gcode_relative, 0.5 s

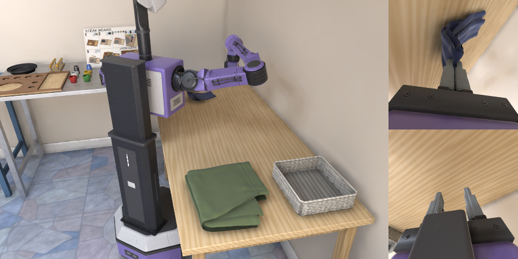R 381 -316 202, 0 0 -100, 97 26 0, 45. L 452 19 87, 26 -71 -66, 55 -46 70, 6. Base. Camera -1122 -932 815, 76 44 -49, 49 -87 -2

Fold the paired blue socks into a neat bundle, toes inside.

T2 G91 G1 X-31.6 Y25.8 Z-30.4 A-2.0 B-1.8 C0.1 S4.9
